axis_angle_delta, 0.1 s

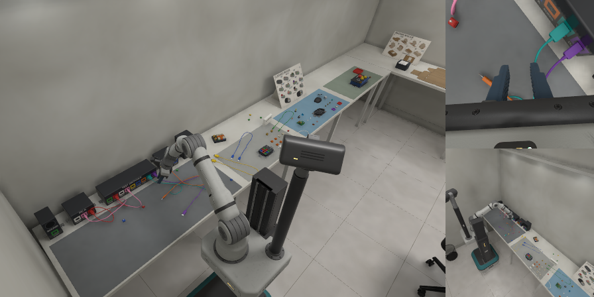R 28 -650 91, 33 -22 -92, -53 -85 1, 29. Base. Camera 617 432 1419, -54 -52 -66, -72 69 6

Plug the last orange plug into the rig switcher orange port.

position: -0.6 2.2 -0.3; rotation: -0.01 -0.03 1.00 15.5
base: 0.0 0.0 0.0
